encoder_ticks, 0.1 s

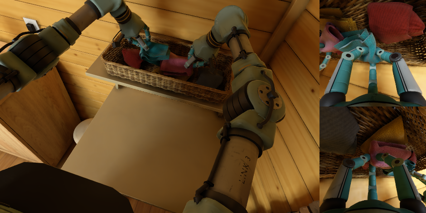R joints 88 19 -73 41 117 -91 -44, 732 -153 404, 26 35 -90, -8 94 34, 17, tips 0 -15 149, 15 8 148, -15 7 148. L joints 80 6 -45 43 86 -95 -26, 754 51 420, 39 -35 -85, -7 91 -40, 17, tips 0 12 148, 15 -9 149, -17 -9 149. Torso joints 508. Base. Camera 118 -174 874, 60 13 -79, 29 -95 7
3044,2262,1214,2517,3385,1009,1542,17,0,-15,149,15,8,148,-15,7,148,2958,2112,1531,2539,3027,970,1751,17,0,12,148,15,-9,149,-17,-9,149,508,0,0,2048

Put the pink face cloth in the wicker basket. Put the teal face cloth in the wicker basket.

3044,2266,1214,2524,3384,1009,1545,2,0,-15,149,10,6,146,-11,6,147,2958,2113,1531,2542,3027,969,1754,2,0,8,147,10,-5,147,-11,-6,147,508,0,0,2048
